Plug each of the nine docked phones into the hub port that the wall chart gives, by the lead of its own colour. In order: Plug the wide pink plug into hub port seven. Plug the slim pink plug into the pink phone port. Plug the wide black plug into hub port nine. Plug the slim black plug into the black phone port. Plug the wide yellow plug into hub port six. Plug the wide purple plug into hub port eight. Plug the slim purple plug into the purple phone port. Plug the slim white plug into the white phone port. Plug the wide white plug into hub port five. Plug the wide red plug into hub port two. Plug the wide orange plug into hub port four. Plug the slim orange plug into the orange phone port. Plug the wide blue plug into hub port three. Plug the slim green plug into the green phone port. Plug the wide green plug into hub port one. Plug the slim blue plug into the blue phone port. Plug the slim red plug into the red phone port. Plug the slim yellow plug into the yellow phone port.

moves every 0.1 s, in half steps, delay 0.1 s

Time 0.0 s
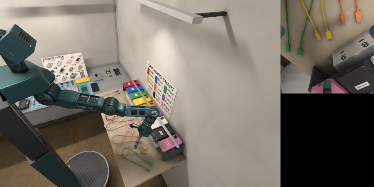C542 R517716378500600500569500572148t500416653i573542653m427542653e463648391

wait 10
R500494500e500496500
R500482500e500482500
R500466500e500468500
R500454500e498464499
R498450499e500460500
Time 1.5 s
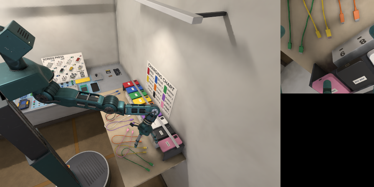C542 R517711378500600500569500572148t500416653i573542653m427542653e464645391

R498452499e500454500
R497454501e502452501
R499456502e500454500
R499458502e500458500
R498468499e500456500
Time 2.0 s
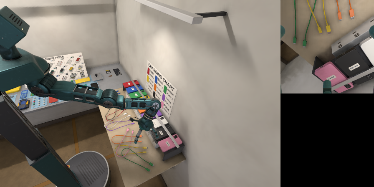C542 R517698378500600500569500572148t500416653i573542653m427542653e463633391

R498484499
R500496500
hold
hold
hold
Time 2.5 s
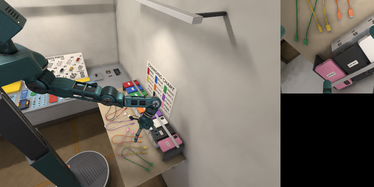C542 R516695378500600500569500572148t500416653i573542653m427542653e463628391

R497520497507498499500t500502500i499499500m501499500
R493544492514498498500t500507500i494497500m506497500
R484570488520496494500t500512500i490494500m510494500
R477586487527494488500t500511500i490494500m510494500
R464594497531494486500t500508500i491495500m509495500
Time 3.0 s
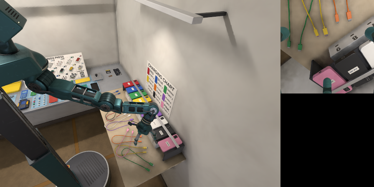C542 R513709376504599515567486573129t500427653i563536653m437536653e457643386

R456588508531496481500t500505500i491495500m509495500
R452574527527500475500t500504500i491495500m509495500
R451558544525504474500t500505500i491495500m509495500
R454538562523508473500t500507500i491495500m509495500
R454524576523512473500t500508500i490494500m510494500
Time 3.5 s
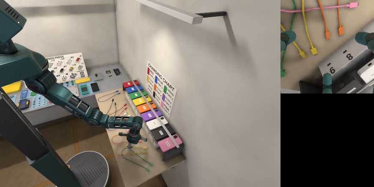C542 R503726384523590536561458567106t500435653i552530653m448530653e438668384

R452514586522514477500t500509500i490494500m510494500
R447506590522514481500t500508500i490494498m510494498
R442502588521514488500t500508500i490494493m510494493
R437502583521512492500t500508499i490494488m510494488
R435502584520510496500t500509500i489494486m511494486
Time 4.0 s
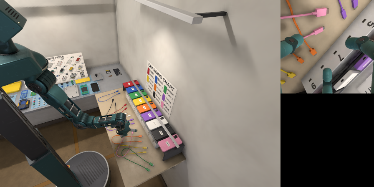C542 R489728407543577548560436548073t500448653i536521649m464521649e413685391

R435498584518510499500t500512493i490494490m510494490
R433496583516510503500t500512490i491495495m509495495
R431494583515508505500t500511486i492495498m509495498
R432492581515508507500t500512490i490494500m511494500
R432492581513508510500t500510494i494496500m506497500
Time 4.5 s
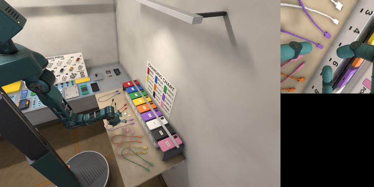C542 R471727431547569554564431533039t500466640i521512636m479512636e393690394

R433490579512508512500t500507498i496497500m504497500
R431486578512508512500t500505500i497498500m503498500
R431482578510506511500t500504500
R429482577509506513500t500507500i498499500
R425480576510506516500
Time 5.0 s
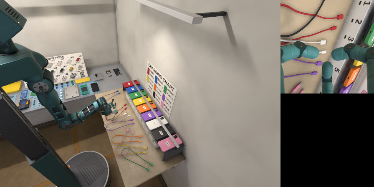C542 R452723452545569557574435520021t500476637i514508637m486508637e384691394

R424478573509506518500t500506500
R427478572508506517500t500501499i498499499m502499499
R429476573508506517500t500504497i494496496m506496496
R428472575509506518500t500501499i499499499m501499499
R430470576509504518500t500502501i502501501m498501501
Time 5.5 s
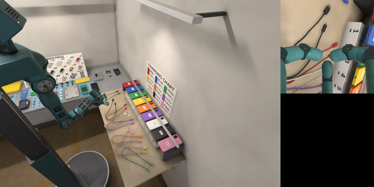C542 R432717472538571559584446510011t500483635i511506635m489506635e382691394

R431470574509504518500
R429470573509504518500
R430470567509504518500
R436470558508502517500
R449476545505500513500
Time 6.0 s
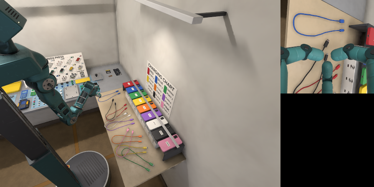C542 R412710491530572563591460502015t500484637i514508636m487508637e385691401

R464484530505500509500
R483492514
R494498504501500503500
hold
hold
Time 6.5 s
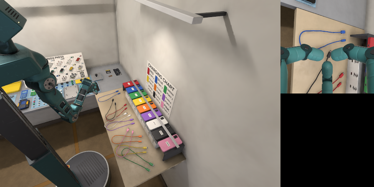C542 R405707497526572564594465501015t500484637i514508636m486508637e386690405

B500500499
B499500492
B497500479
R503500499 B494500463
B492500450
R501498496 B491501439
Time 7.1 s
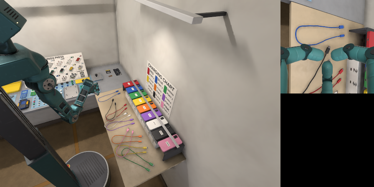C542 R411707494530572563594465495015t500484637i514508636m486508637e386690403

B490501432
B489501429
R500500500 B489501429
B490501431
B491501438
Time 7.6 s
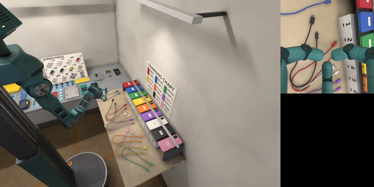C542 R435707475545572553590465472015t500484637i514508636m486508637e388690394

B492500448
B494500461
B496500475
R500500504 B499500488
R498500504 B507500488
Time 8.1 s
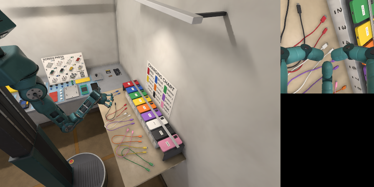C542 R448707458553572545583465457015t500484637i514508636m486508637e387690388

B519500474
R506504500 B532499456
B541498443
R512504498 B545498437
B543498440
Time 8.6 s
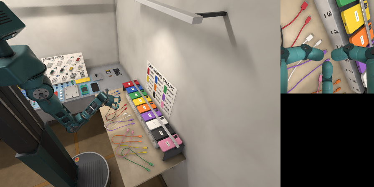C542 R469706451559572538577465447015t500484637i514508636m486508637e401690387

B536498448
B525499463
B512500483
R491496503
hold
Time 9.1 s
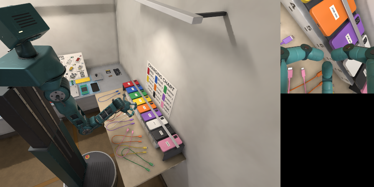C542 R497707435563572528568466435015t500484637i514508636m486508637e418690384

hold
hold
hold
hold
hold
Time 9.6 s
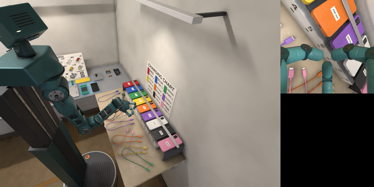C542 R496707436564572528568465435015t500484637i514508636m486508637e418690384

hold
E505498
E526490
E557478
E591465
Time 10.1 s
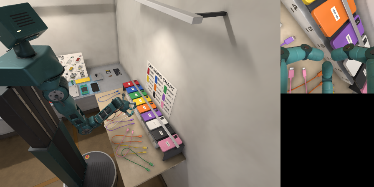C542 R496707436564572528568465436015t500484637i514508636m486508637e418690384

E614456
E623453
E613457
E586467
E551481
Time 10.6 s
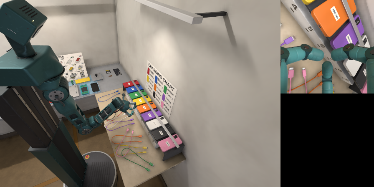C542 R496707436564572528568465435015t500484637i514508636m486508637e418690384

hold
hold
hold
hold
hold
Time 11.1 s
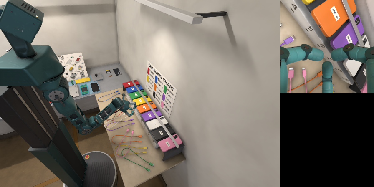C542 R496707436564572528568465435015t500484637i514508636m486508637e418690384

hold
R500498500
R500488500e500488500
R500474500e500472500
R500466500e498466499
R500476500e498474499
hold
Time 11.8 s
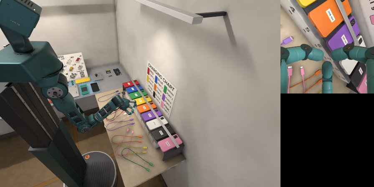C542 R496701436564572528568465435015t500484637i514508636m486508637e418685384

hold
R500500500
hold
hold
R490504489500496500500
R478510477500490500500
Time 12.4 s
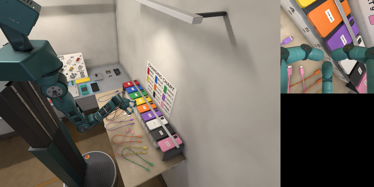C542 R496701436564572528568465435015t500484637i514508636m486508637e418684384

R465518462500484500500
R454522452500478500500
R445528442499474497500
R444536439501472494500
R457550445502470490500
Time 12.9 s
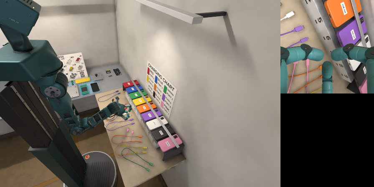C542 R485706425558571538578465448015t500484637i514508636m486508637e407685379

R474564455502470490500
R493578466500470491500
R508588473497470497500
R516590474495470502500
R516584474492472507500
